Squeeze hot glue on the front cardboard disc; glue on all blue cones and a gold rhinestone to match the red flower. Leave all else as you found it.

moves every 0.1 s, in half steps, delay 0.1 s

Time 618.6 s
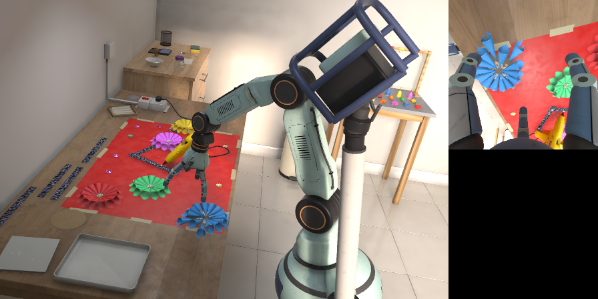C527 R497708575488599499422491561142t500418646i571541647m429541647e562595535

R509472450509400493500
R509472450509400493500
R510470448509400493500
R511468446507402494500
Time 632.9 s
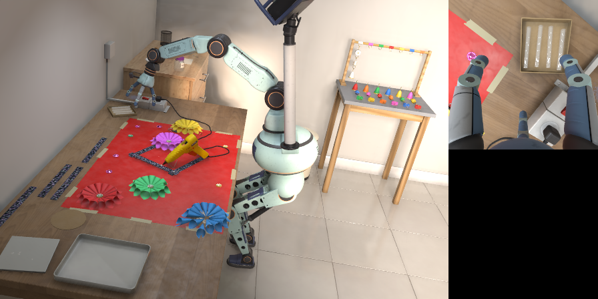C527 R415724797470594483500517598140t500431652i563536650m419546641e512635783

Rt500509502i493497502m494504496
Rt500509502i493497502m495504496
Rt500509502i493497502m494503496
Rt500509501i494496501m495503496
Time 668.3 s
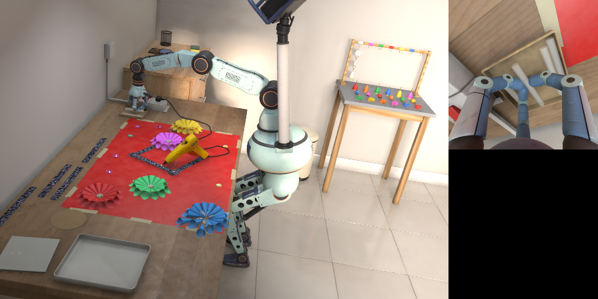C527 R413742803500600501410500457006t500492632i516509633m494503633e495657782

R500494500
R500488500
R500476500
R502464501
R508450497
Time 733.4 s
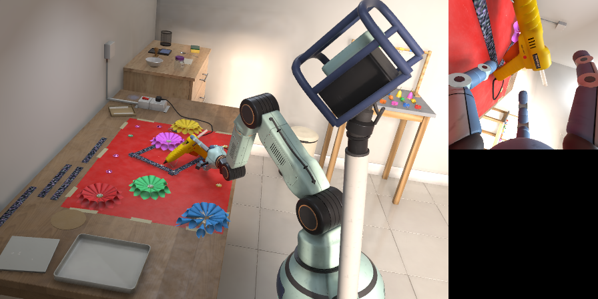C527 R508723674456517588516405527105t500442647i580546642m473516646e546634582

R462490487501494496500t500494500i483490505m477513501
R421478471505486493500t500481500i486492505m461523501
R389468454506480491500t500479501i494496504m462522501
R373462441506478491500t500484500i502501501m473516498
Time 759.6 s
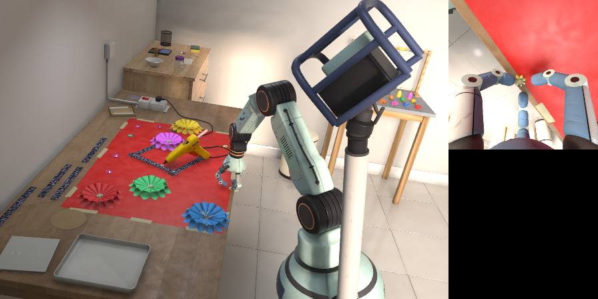C527 R539743637499600500460499591030t500477633i520511633m480512632e557619577

R504510500
R502510501
R500506500
R498504499
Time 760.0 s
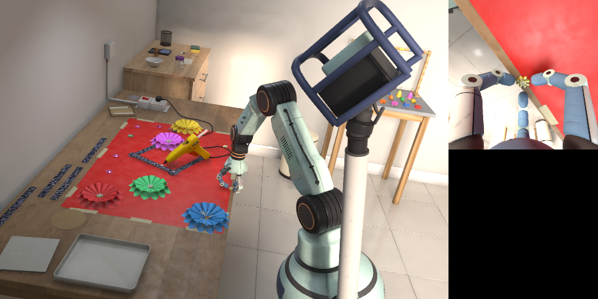C527 R540745637499600500460499591030t500477633i520511633m480512632e557620578

hold
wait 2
Rt500501499i498499499m501500499
Rt500503498i496497497m504498498
Rt500501500i499499499m501500500
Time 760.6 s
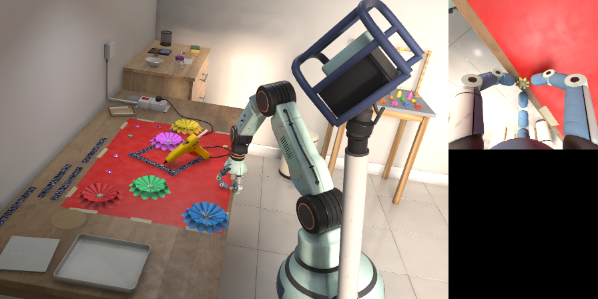C527 R539745637499600500460499591028t500478632i519511632m481511632e557620578

Rt500502499i497498498m503498499
Rt500503499i495498498m504497498
Rt500500501i500501501m500500501
Rt500501500i498499500m502499500
Rt500499501i501501502m499501502
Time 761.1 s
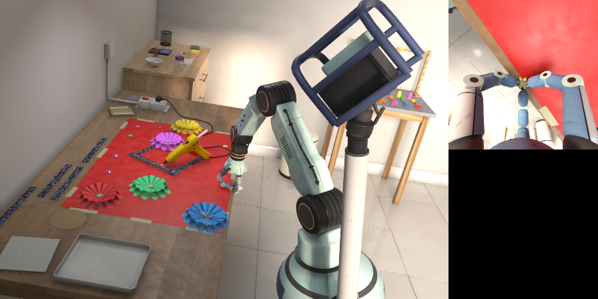C527 R540745637499600500460499591022t500480632i515509631m484509632e557620578

Rt500502499i497498499m503498499
Rt500501500i500500501m501500500
Rt500503499i497498499m503498498
Rt500500501i500500501m500500501
R500502500t500500501i502501501m499500501
Rm498501502
Ri502501501
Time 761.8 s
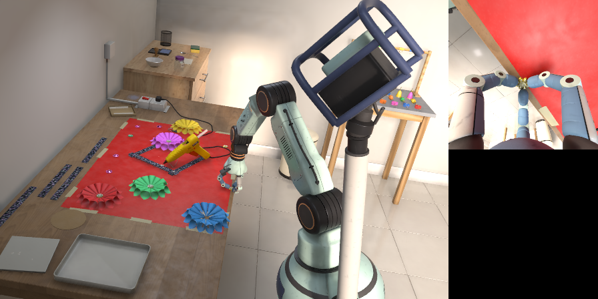C527 R540746637499600500460499591020t500481632i515509632m485509632e557620578

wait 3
R500502500
R500504500
R500506500
hold
hold
Rt500500501
hold
hold
Rt500505501i496498501m504498501
hold
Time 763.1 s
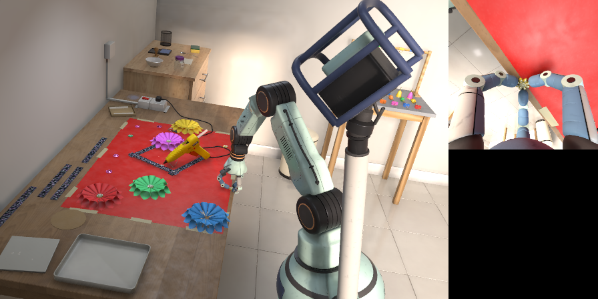C527 R540746637499600500460499591021t500482632i516509632m484509632e557620578

Rm504498500
Rt500501498i498499498m502499498
Rt500502497i496497496m504498496
R500506500
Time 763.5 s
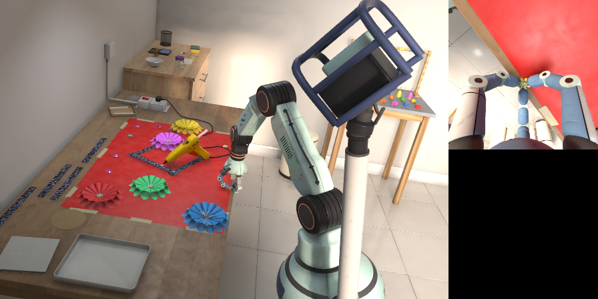C527 R539745637499600500460499591018t500483633i515509633m485509633e557620578

Ri496498498
R500504500m504498498
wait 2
R500502500
R500498500
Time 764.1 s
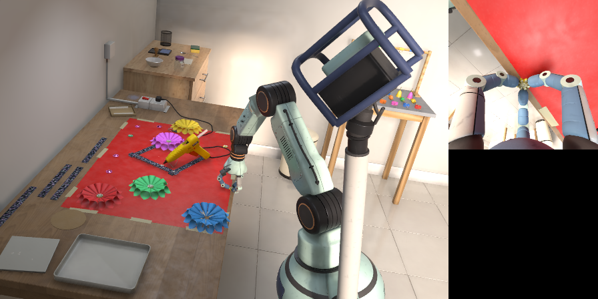C527 R539746637499600500460499591018t500483632i515509632m485509632e557620578

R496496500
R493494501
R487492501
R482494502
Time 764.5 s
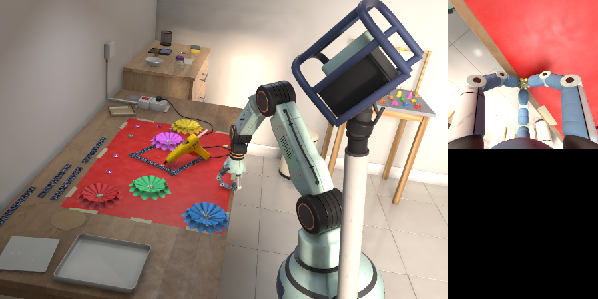C527 R538744637499600500460499591014t500485631i513508632m487508631e556620578

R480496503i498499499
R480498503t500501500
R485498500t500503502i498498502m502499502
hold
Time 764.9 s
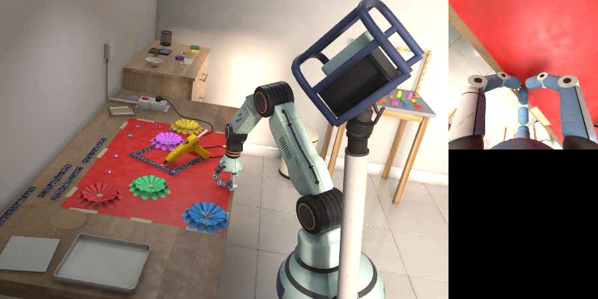C527 R534744637499600500460500591010t500486631i511506631m489507631e555621577

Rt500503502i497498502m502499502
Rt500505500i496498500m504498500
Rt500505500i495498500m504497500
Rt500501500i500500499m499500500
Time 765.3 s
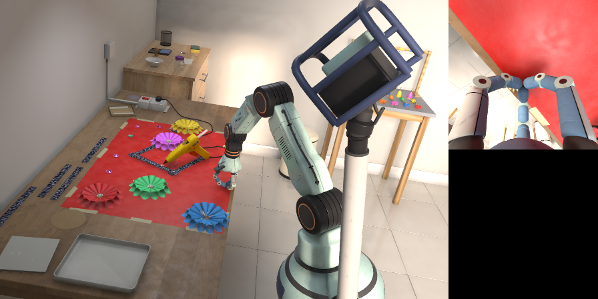C527 R534744637499600500460499591001t500491633i507504633m492505633e555621577

R500496500499512502500t500485501i513508500m487507500
R500492500499530504500t500484501
R506492500499554508500t500487500
R513494499497580512500t500495499
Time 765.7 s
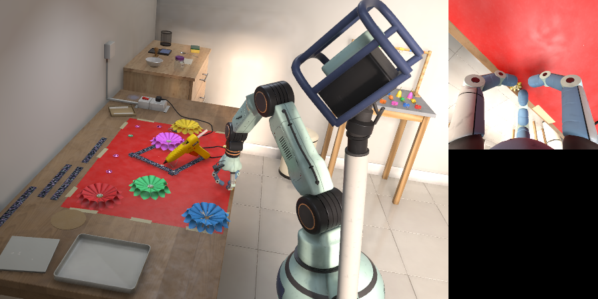C527 R534742637496600500481499598028t500477634i518511633m481511633e556619577

R518496498495594513500
R518500498493596512500
R517502500491580512500
R513502499493556508500
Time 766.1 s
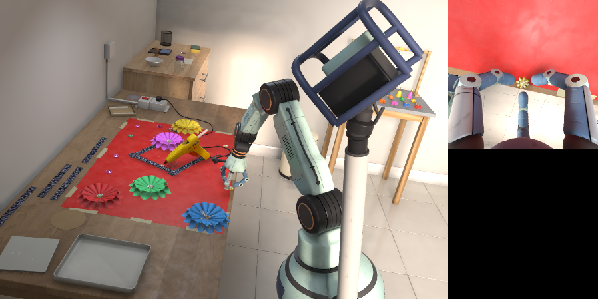C527 R537742637487599501547505588032t500476633i520512633m479512633e560617577

R509500499496530505500
R503500499499510502500
hold
hold
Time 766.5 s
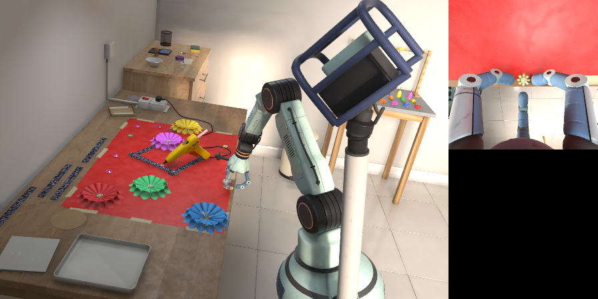C527 R538742637485599501559508581032t500476633i520512633m479512633e560617577

R499506502
R499512502
R499514502
R500512500
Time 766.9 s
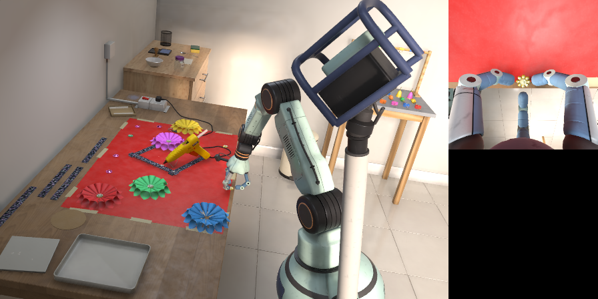C527 R538744637485599501558508581032t500476633i520512633m479512633e560618578

R500508500
R500504500
R500504500
hold
